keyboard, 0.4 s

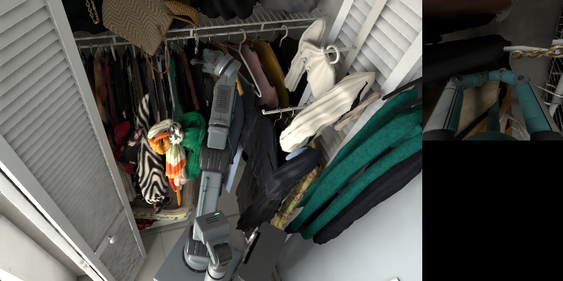R 45 788 1040, -25 49 84, 50 -67 54, 5, tips 0 -11 144, 7 -4 139, -9 9 145. Camera 2222, 6 79 61, 100 -7 0

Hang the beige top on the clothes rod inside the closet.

> f5 z2 thumb 0 -19 10 index 16 1 9 middle -18 24 16
